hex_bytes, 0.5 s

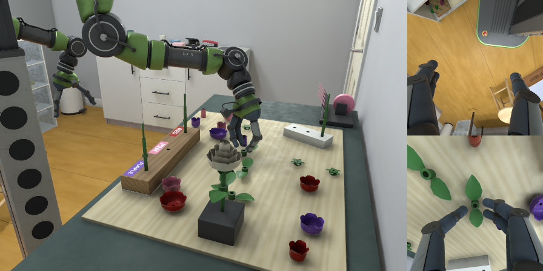R 121 423 854, 0 100 0, -59 0 81, 27, tips 0 -22 146, 12 22 146, -12 21 146. L -508 440 1214, 11 99 10, -76 15 -63, 126, tips 0 75 145, 12 -74 147, -12 -74 147. Base. Camera 1308, 0 42 91, 100 0 0

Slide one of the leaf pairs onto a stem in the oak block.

7FF8028AD80980C806C8B800800800800800800800800800800800800800800800000800800800800800800800800800800800800
